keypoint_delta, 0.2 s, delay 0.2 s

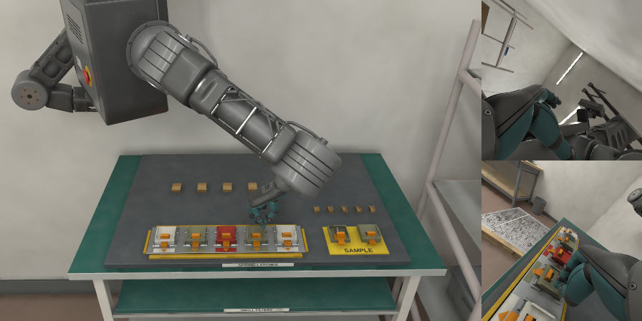R 63 797 906, 0 100 0, -100 0 -1, 0, tips 13 43 118, 22 44 123, 6 46 123, -10 42 59. L -241 355 1173, -24 -90 -37, -97 22 10, 96, tips 15 12 123, 21 -106 124, 4 -106 125, -13 -107 122. Base. Camera 873, 0 54 84, 100 0 0

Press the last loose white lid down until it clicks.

R564502501500499500500499500t505524487i497489493m497486491r500502497 L500500500t500500500m500500500 B500500500
